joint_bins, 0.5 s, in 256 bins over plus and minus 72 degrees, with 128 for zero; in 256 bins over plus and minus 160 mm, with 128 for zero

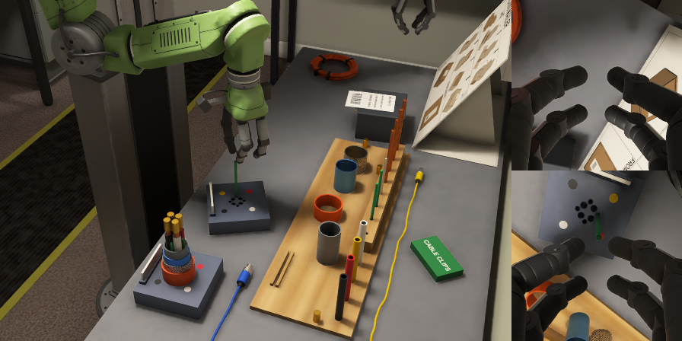R joints -19 -41 42 107 53 -138 -77, 296 -120 947, 0 0 -100, -86 51 0, 18, tips 18 -17 147, 18 17 147, -18 16 147, -18 -16 147. L joints 54 38 -27 100 125 142 -75, 354 575 957, 0 -1 -100, 82 58 0, 15, tips 18 16 147, 18 -15 147, -18 -15 147, -18 15 147. Torso joints 846. Base. Camera 841 -904 1626, -44 66 -61, 83 55 0

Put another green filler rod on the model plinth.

130 140 143 104 134 120 159 36 128 128 128 128 128 128 128 128 128 128 128 128 128 128 128 128 128 128 128 31 128 128 128 128 128 128 128 128 128 128 128 128 128 128 128 128
